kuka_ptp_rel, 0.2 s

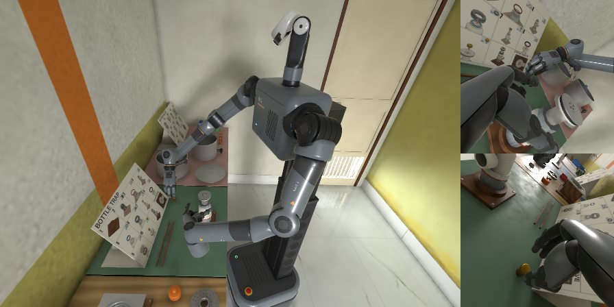R joints 29 40 -57 37 -56 52 68, 513 -279 68, 0 0 -100, 26 97 0, 36, tips 17 21 123, 26 73 125, 6 73 125, -13 40 67. L joints 17 21 -38 67 112 -60 -12, 406 -32 163, -63 -75 -18, -77 60 20, 70, tips 17 13 121, 29 -104 124, 6 -44 75, -13 -40 66. Torso joints 878. Base. Camera 501 663 930, -28 -79 -54, -95 30 4

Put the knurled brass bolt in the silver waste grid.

R: PTP_REL {A1 0.77, A2 -3.46, A3 0.12, A4 -6.24, A5 1.25, A6 0.96, A7 -3.72}
R: GRIP(35.9)
L: PTP_REL {A1 -1.75, A2 -0.47, A3 -1.50, A4 3.15, A5 -1.45, A6 2.64, A7 1.36}
L: GRIP(53.6)
L: SET_thumb({thumb_x -0.1, thumb_y -16.1, thumb_z 2.0})
L: SET_index({index_x -1.0, index_y 9.7, index_z 1.0})
